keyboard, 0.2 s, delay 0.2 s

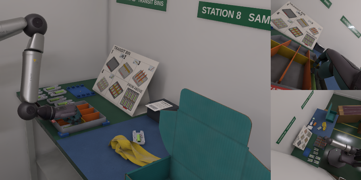R -227 618 1140, 45 83 34, 74 -56 37, 0, tips 15 36 124, 17 54 125, 6 45 64, -10 42 57, -22 42 52. Base. Camera 651, 2 37 93, 100 -5 0

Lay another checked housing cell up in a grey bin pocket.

> a12 r21 w36 l1 thumb 0 2 0 index -1 3 0 middle 0 -3 4 ring 0 0 4 little 0 -1 4
